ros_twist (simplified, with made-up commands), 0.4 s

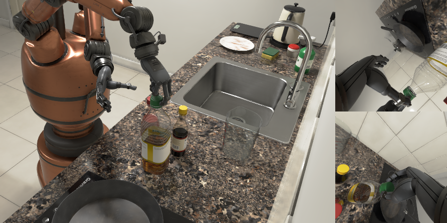R 666 -335 276, -3 -1 -100, 92 -39 -2, 27, tips 13 19 104, 20 56 105, 5 61 105, -9 37 46. L 560 -358 245, 98 -4 -17, 6 99 10, 81, tips 13 20 98, 18 -99 98, 3 -99 100, -11 -100 97. Camera 1019 -1023 780, -35 74 -58, 88 47 7

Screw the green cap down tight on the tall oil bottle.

right_twist: {linear: {x: -0.002, y: 0.021, z: 0.001}, angular: {x: 0.00, y: -0.08, z: 0.00}}
right_gripper: {position: 0.013}
right_thumb: {thumb_x: 0.000, thumb_y: -0.029, thumb_z: 0.008}
right_index: {index_x: 0.002, index_y: 0.006, index_z: 0.002}
right_middle: {middle_x: -0.001, middle_y: 0.022, middle_z: 0.010}
right_ring: {ring_x: 0.000, ring_y: 0.000, ring_z: 0.000}
left_twist: {linear: {x: 0.000, y: 0.000, z: 0.000}, angular: {x: 0.00, y: 0.00, z: 0.00}}
left_gripper: {position: 0.081}
left_thumb: {thumb_x: 0.000, thumb_y: 0.000, thumb_z: 0.000}
left_index: {index_x: 0.000, index_y: 0.000, index_z: 0.000}
left_middle: {middle_x: 0.000, middle_y: 0.000, middle_z: 0.000}
left_ring: {ring_x: 0.000, ring_y: 0.000, ring_z: 0.000}
